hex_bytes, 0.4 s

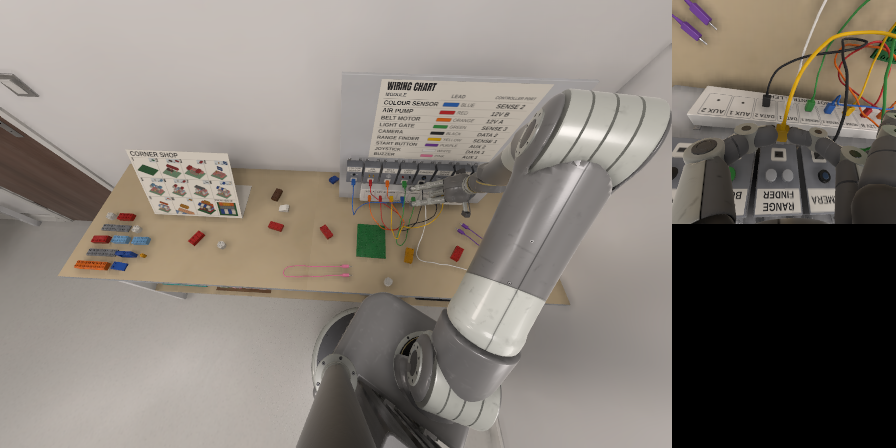R 422 744 527, -8 91 41, -100 -5 -9, 11, tips 0 -20 158, 30 124 157, 0 14 160, -30 122 159. Base. Head 33 62. Camera 923, 0 88 47, 100 0 0

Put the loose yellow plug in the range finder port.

7DC7EE856800800800FFF800800800800800800800800800800800800800800800800800
